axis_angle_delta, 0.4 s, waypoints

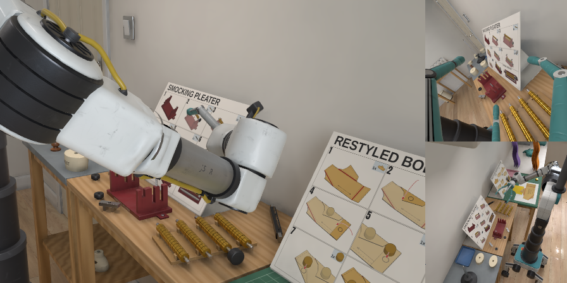R 431 -193 214, 19 94 -29, 35 -34 -87, 149, tips 0 -81 200, 70 40 200, -70 41 200. Camera 4 -1041 500, 44 85 -28, 89 -45 3

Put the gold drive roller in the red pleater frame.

position: 1.1 -0.9 -2.3; rotation: -0.80 -0.53 0.29 24.4; gripper: 11.5; thumb: 0.0 1.9 0.0; index: -1.6 -0.9 0.0; middle: 1.6 -0.9 0.0
